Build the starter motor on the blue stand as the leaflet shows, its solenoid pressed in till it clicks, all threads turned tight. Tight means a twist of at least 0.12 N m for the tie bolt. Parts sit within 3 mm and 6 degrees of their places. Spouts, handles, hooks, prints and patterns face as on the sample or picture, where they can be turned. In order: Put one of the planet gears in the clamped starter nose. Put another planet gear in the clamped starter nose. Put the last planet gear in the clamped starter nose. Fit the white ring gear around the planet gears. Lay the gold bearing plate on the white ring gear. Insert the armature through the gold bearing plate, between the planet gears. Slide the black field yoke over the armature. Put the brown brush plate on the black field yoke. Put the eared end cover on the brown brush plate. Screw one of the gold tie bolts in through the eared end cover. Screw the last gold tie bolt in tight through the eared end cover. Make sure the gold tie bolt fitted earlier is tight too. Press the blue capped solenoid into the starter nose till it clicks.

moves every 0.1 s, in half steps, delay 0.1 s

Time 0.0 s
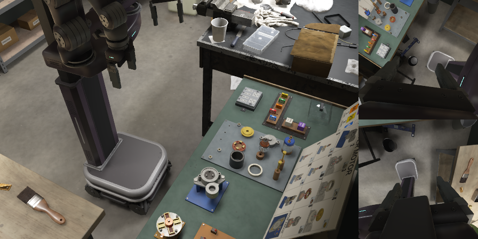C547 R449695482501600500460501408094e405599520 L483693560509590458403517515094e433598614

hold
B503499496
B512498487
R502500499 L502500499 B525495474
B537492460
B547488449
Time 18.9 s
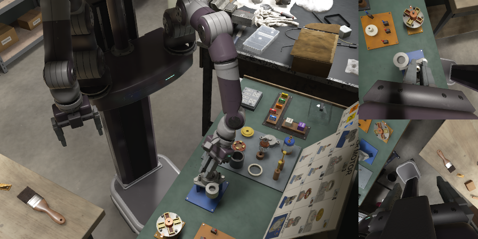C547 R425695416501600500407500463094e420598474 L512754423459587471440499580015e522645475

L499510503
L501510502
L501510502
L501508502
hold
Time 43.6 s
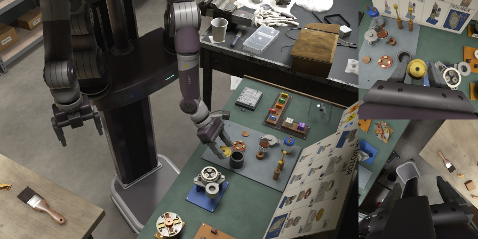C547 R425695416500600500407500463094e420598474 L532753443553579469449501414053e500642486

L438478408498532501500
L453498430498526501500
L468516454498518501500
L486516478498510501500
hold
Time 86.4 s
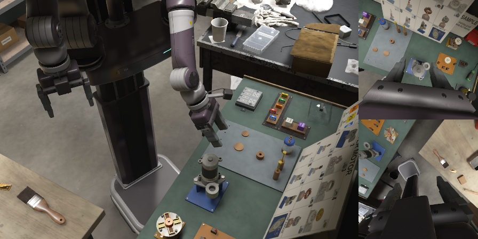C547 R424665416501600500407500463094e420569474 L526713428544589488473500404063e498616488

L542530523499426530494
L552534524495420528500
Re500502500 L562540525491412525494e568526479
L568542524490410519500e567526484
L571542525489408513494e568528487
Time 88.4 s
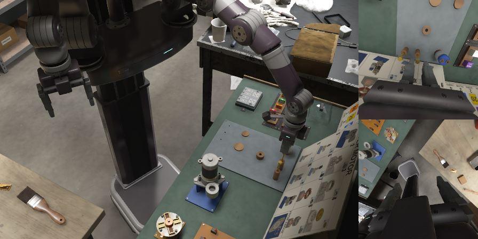C547 R425665416501600500407500463094e420569474 L585752446499600502549499587023e548652484

hold
hold
hold
hold
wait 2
L496498502
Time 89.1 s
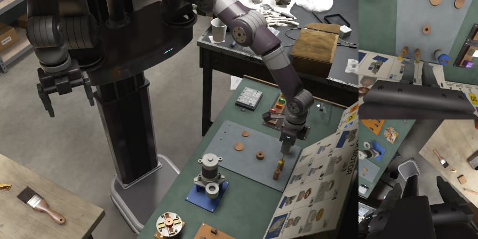C547 R425665416501600500407500463094e420569474 L585752446499600502549499587023e548652484

hold
hold
hold
L499510498497502499500
L499524498
L497526499
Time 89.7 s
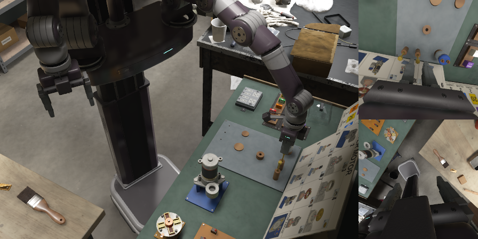C547 R425665416501600500407500463094e420569474 L585753446500600501549499587023e548652484

L498518501
L498508501
hold
hold
L499498503498500501484
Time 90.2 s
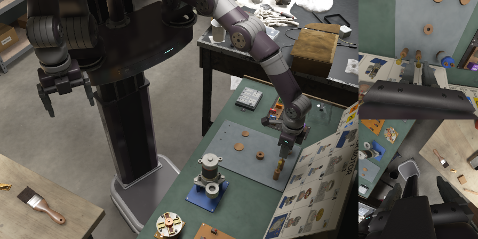C547 R425665416501600500407500463094e420569474 L585758445500600501550500587023e548657484

hold
hold
hold
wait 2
L498474501
L498448501
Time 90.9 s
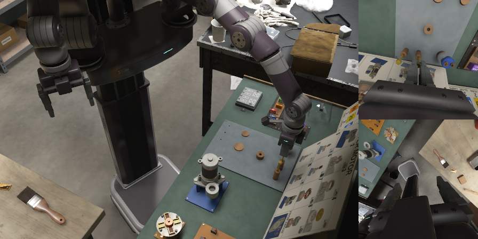C547 R425665416501600500407500463094e420569474 L585758445499600500550501587010e548657485

L500422500
L497412504
L494406501500498500500
L486410499500492500500
L463432491501470502500
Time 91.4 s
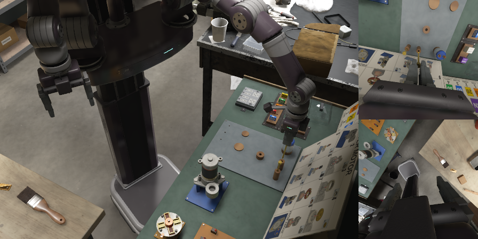C547 R425665416500600500407500463094e420569474 L585739445500600499549501587010e547639485

L442452482501446502500
L426464477501424502500
L418464475500412500500
L408464473500408500500
L403462473499408503500
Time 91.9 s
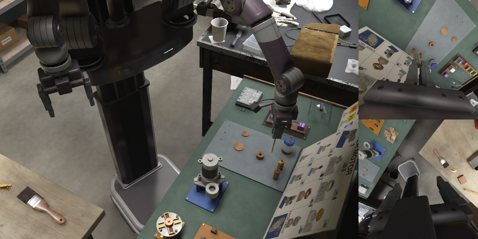C547 R425665416500600500407500463094e420569474 L570726440500600500500500600010e537624483

L399460471499406503500
L399460471499406503500
L404462471501408502500
L409464472501408502500
L419470476501408502500
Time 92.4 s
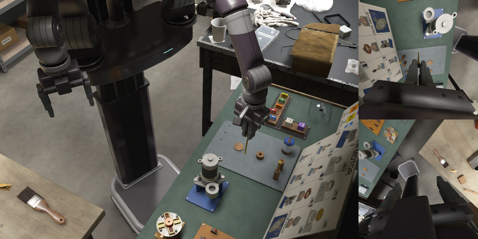C547 R425665416500600500407500463094e420569474 L545717433500600501426500567010e522614480

L430478481498412501500
L443488483498436501500
L455494488500462500500
L474498494501482502500
hold
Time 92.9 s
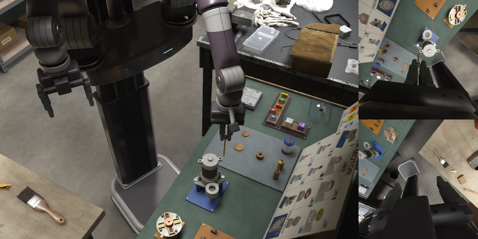C547 R425665416501600500407500463094e420569474 L527712428500600501400500509010e513611478

hold
hold
hold
L499498503
hold
L498500501
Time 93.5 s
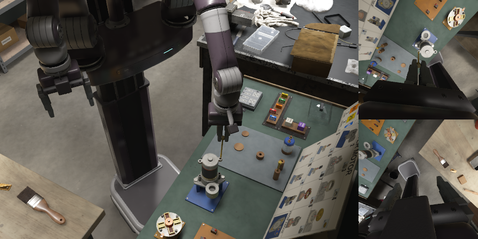C547 R425665416501600500407500463094e420569474 L526712427499600501400499506010e512611478

L498504501
L499506503
L500508504
L500508504
L499506503
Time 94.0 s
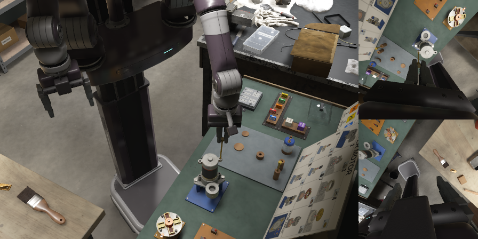C547 R425665416501600500407500463094e420569474 L526714427499600502400499506010e512612478

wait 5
L502498504
hold
L500498504
hold
hold
L501516502
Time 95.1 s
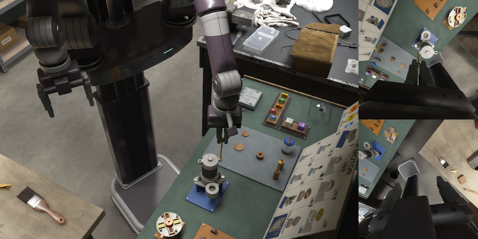C547 R425665416501600500407500463094e420569474 L526715427499600501400499506010e512612477

L501534502
L500550504
L499556503
L501558502
L500556504
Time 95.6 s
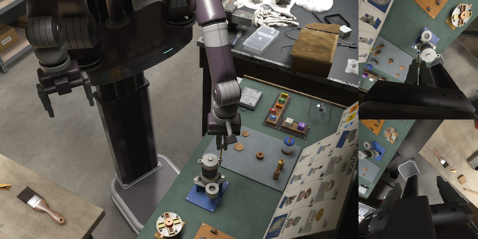C547 R425665416501600500407500463094e420569474 L526725427499600502400499506010e513619474

L500544504
L500532504
L501518502
L501512502
hold
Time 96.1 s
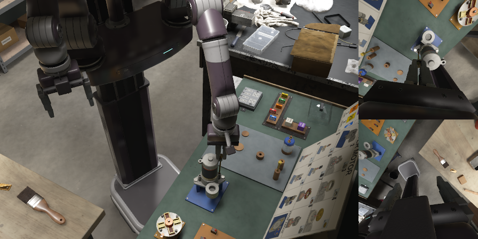C547 R425665416501600500407500463094e420569474 L526735427499600502400499506010e514627472

hold
hold
L504498503499546498508
L504498503499590498500
L504498503500612500500
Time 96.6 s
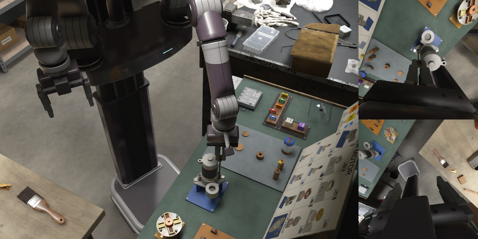C547 R424665416501600500407501463094e420569474 L526736427499600501401499517011e514627472

L504498503500612500500
L502498504498612501500
L502498504500614500500
L502498504500614500500
L502498504500614500500
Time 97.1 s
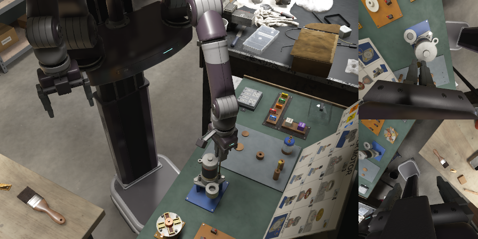C547 R425665416501600500407500463094e420569474 L526736427500600501462499592011e514627472

L502498504500612500500
L503498505500612500500
L503498505500612500500
L503498505500612500500
L503498505502614499500
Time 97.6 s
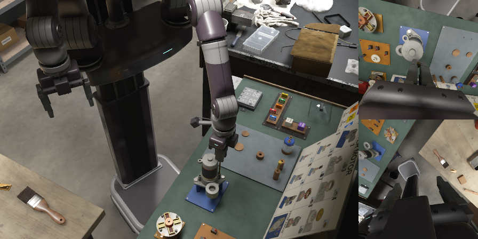C547 R424665416501600500407501464094e420569474 L526736427500600501550500587011e514627472

L503498505502612499500
L503498505500612500500
L503498505500614500500
L503498505500614500500
L504498507501614497500
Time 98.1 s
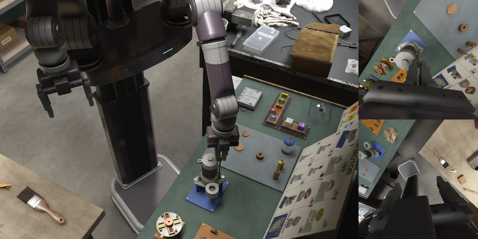C547 R424665416501600500407501463094e420569474 L526736427499600501600501494011e514627471

L504498507501614497500
Re498500496 L504498507502614499500e498506505
L506498506500612500500
L506498506500614500500
L505498504499612498500
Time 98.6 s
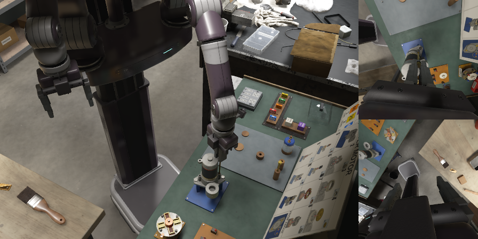C547 R424665416501600500407501463094e420569474 L525736427499600501547501412011e514627472

L505498504501612497500
L505498504499612498500
L505498504500614500500
L505498504500614500500
L505498504499608498500
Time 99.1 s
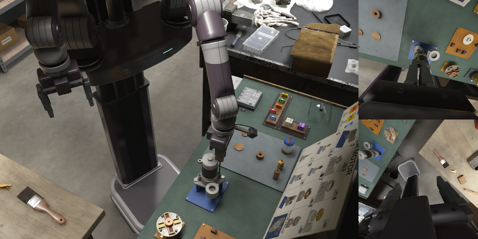C547 R424665416501600500407501463094e420569474 L526736427499600501450500413011e514627472

L505498504499574498500
L505498504500540500510
L505498504500516500500
L504498503
hold
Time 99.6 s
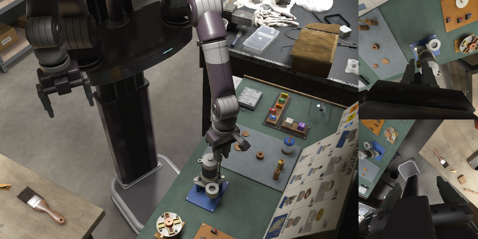C547 R425665416501600500407500463094e420569474 L526737427499600501411500454021e514627472

L499498503500494500500
L499498503500456500500
L499496503500416500500
L499496503499394498500
L499498503500392500500
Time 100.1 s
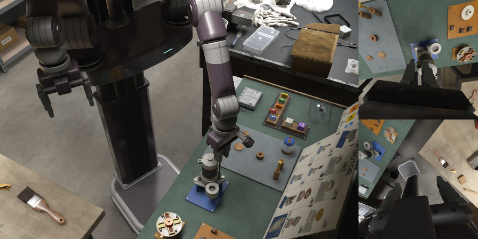C547 R425665416501600500407500463094e420569474 L526737427499600501422500437021e514627472

L499500503500390500500
L501498502500390500500
L499498503500392500500
L500498504500390500500
L500498504500392500500
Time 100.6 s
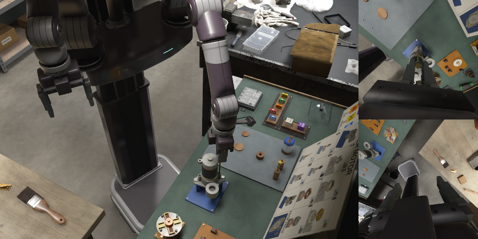C547 R425665416501600500407500463094e420569474 L526736427500600500520501402021e514627472

L501498502500390500500
L501498502500390500500
L499498503500390500500
L499498503500390500500
L499498503500390500500
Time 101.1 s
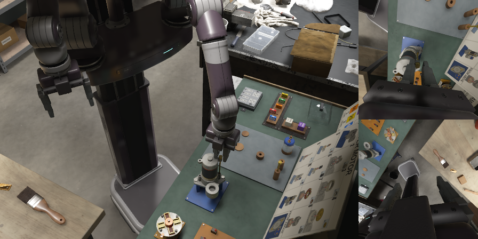C547 R425665416501600500407500463094e420569474 L526736427500600501593500463021e514627472

L500498504500390500500
L500498504500392500500
L501498502500392500500
L501500502500390500500
L501500502500390500500
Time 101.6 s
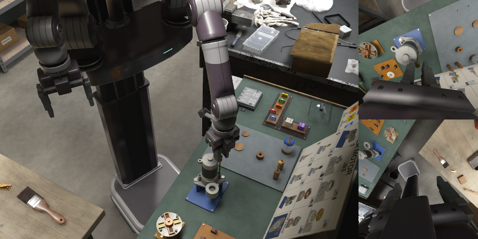C547 R425665416501600500407500463094e420569474 L526736427500600502582499557021e514627472

L499498503497390499500
L499498503497392499500
L500498504500390500500
L502498504500390500500
L501498502500390500500
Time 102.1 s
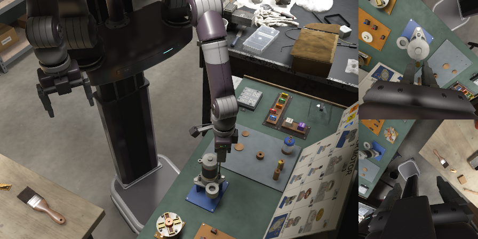C547 R425665416501600500407500463094e420569474 L526736427500600501497499600021e514627471

L499498503500392500500
L499498503500396500500
L499498503499426498500
L499498503499462498489
L499498503500486500500
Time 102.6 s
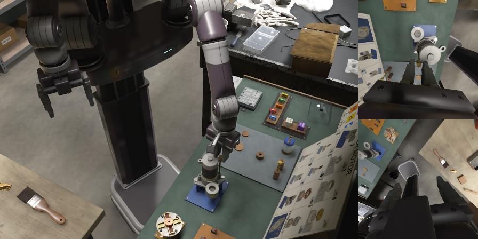C547 R425665416501600500407500463094e420569474 L526736427500600502420499560021e514627471

hold
L501498502498500501497
hold
hold
hold
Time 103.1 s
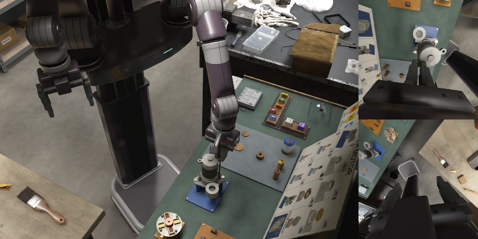C547 R425665416501600500407500463094e420569474 L526736427499600501416499554011e514627471

hold
L501498502500544500500
L501498502500588500500
L501498502500610500500
Re502500499 L501498502500610500500e498506505
L501498502500608500500
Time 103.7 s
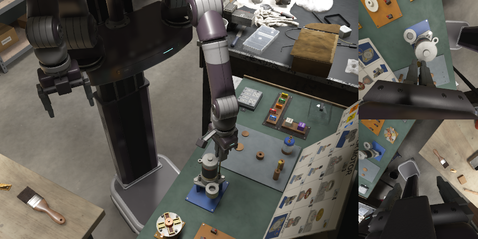C547 R425665416501600500407500463094e420569474 L526736427500600501462499592011e514627471

L500498504500610500500
L500498504500610500500
L500498504500610500500
L500498504500610500500
L501498506500608500500
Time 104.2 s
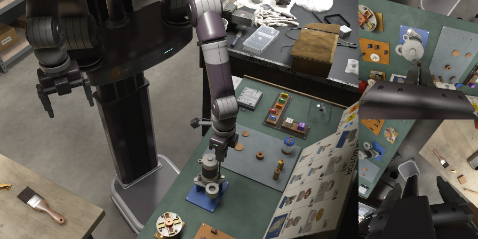C547 R425665416501600500407500464094e420569474 L526736427500600501556499583011e514627472

L501498506500610500500
L501498506502610499500
L502498508502608499500
L502498508502610499500
L504498507502610499500
